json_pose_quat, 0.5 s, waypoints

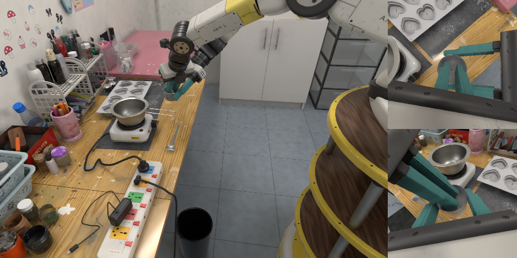R 802 -232 122, 58 60 -55, 74 -67 5, 58. L 798 -233 135, 30 -39 -87, -79 -61 0, 14. Camera 565 594 590, 14 -79 -60, -99 -16 -3
{"right": {"position": [0.802, -0.232, 0.122], "rotation": [0.171, -0.802, -0.365, -0.440], "gripper": 0.058}, "left": {"position": [0.798, -0.233, 0.135], "rotation": [0.114, 0.867, -0.427, 0.230], "gripper": 0.014}}

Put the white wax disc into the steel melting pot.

{"right": {"gripper": 0.054}, "left": {"gripper": 0.000}}
